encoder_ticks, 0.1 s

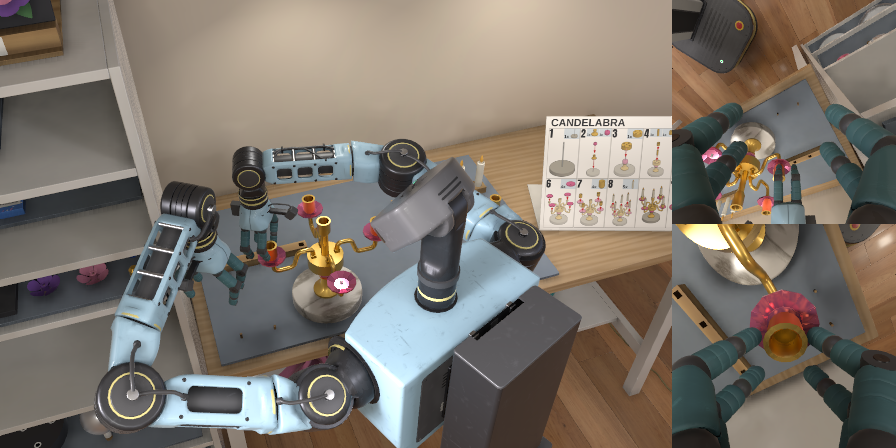R joints 102 0 -97 56 104 -92 -72, 537 21 217, -1 -2 -100, -60 80 -1, 35, tips 19 -25 131, 19 26 131, -19 25 131, -19 -25 131. L joints 125 62 -90 115 -61 104 93, 383 222 359, 6 -9 -99, 81 58 0, 65, tips 18 40 131, 19 -41 131, -19 -40 131, -19 40 131. Torso joints 647. Base. Camera -411 583 1285, 57 -46 -68, -65 -76 -3
3208,2050,941,2683,3227,1002,1227,35,19,-25,131,19,26,131,-19,25,131,-19,-25,131,3471,2753,1019,3354,1350,3229,3112,65,18,40,131,19,-41,131,-19,-40,131,-19,40,131,647,0,0,2048

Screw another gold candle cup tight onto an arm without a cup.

3204,2052,956,2705,3216,997,874,34,19,-25,131,19,25,131,-19,25,131,-19,-25,131,3471,2752,1019,3353,1351,3230,3112,65,19,41,131,19,-41,131,-19,-40,131,-19,40,131,646,0,0,2048
